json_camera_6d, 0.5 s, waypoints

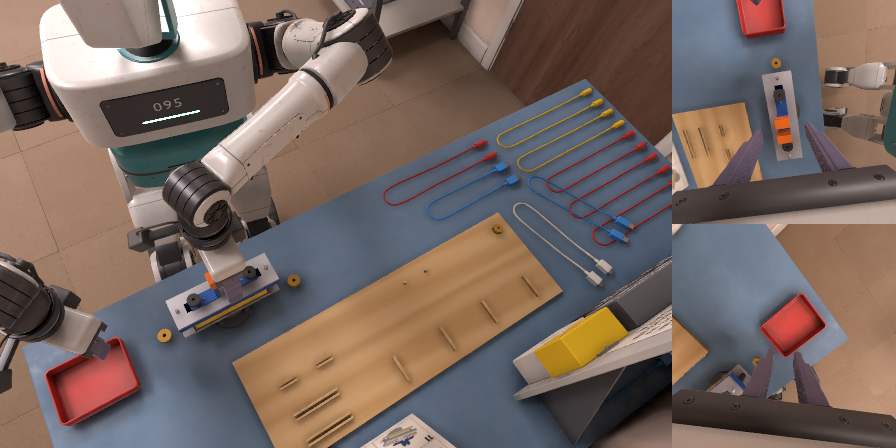R -384 190 762, -7 44 89, -95 -30 7, 32. L -185 83 808, -8 46 89, -50 -79 36, 72. Base. Camera 923, 8 -45 -89
{"right": {"position": [-0.384, 0.190, 0.762], "rotation": [-0.298, 0.847, -0.440, -0.952, -0.296, 0.075], "gripper": 0.032}, "left": {"position": [-0.185, 0.083, 0.808], "rotation": [-0.860, 0.418, -0.293, -0.504, -0.786, 0.359], "gripper": 0.072}, "base": [0.000, 0.000, 0.000]}

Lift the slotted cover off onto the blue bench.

{"right": {"position": [-0.388, 0.191, 0.759], "rotation": [-0.252, 0.855, -0.453, -0.965, -0.258, 0.050], "gripper": 0.032}, "left": {"position": [-0.195, 0.087, 0.805], "rotation": [-0.860, 0.416, -0.297, -0.504, -0.785, 0.360], "gripper": 0.072}, "base": [-0.001, 0.000, 0.000]}
